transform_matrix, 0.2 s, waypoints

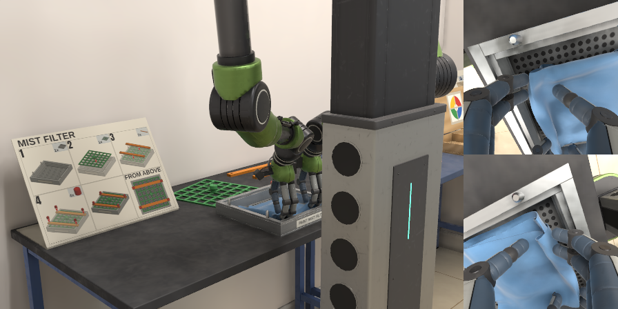R 285 -262 44, 0 0 -100, -94 33 0, 29, tips 0 -24 145, 12 22 147, -12 22 147. L 284 -142 41, -1 1 -100, 94 -34 -1, 29, tips 0 23 145, 12 -23 146, -12 -23 146. Base. Camera -710 930 559, 72 -65 -24, -67 -74 -3
right matrix: -0.335 -0.942 -0.004 0.285 -0.942 0.335 -0.005 -0.262 0.006 0.003 -1.000 0.044; gripper: 0.029; thumb: 0.000 -0.024 0.145; index: 0.012 0.022 0.147; middle: -0.012 0.022 0.147
left matrix: 0.339 0.941 -0.006 0.284 0.941 -0.339 0.011 -0.142 0.008 -0.009 -1.000 0.041; gripper: 0.029; thumb: 0.000 0.023 0.145; index: 0.012 -0.023 0.146; middle: -0.012 -0.023 0.146
base: 0.000 0.000 0.000

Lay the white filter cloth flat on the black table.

right matrix: -0.335 -0.942 -0.005 0.286 -0.942 0.335 -0.004 -0.262 0.005 0.003 -1.000 0.065; thumb: 0.000 -0.023 0.145; index: 0.012 0.022 0.146; middle: -0.012 0.023 0.146
left matrix: 0.339 0.941 -0.006 0.285 0.941 -0.339 0.011 -0.142 0.008 -0.009 -1.000 0.063; gripper: 0.028; thumb: 0.000 0.023 0.146; index: 0.012 -0.022 0.146
